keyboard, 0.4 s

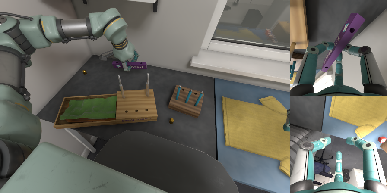R 397 309 126, 0 100 0, 87 0 -49, 44, tips 0 -30 147, 26 15 147, -26 15 147. L -77 400 518, 11 92 38, -80 -14 58, 17, tips 0 15 144, 18 -10 146, -13 -6 144. Base. Head 19 52. Camera 559, 0 79 61, 100 0 0

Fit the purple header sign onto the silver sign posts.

L> d14 r54 s55 k5 q6 j1 x15
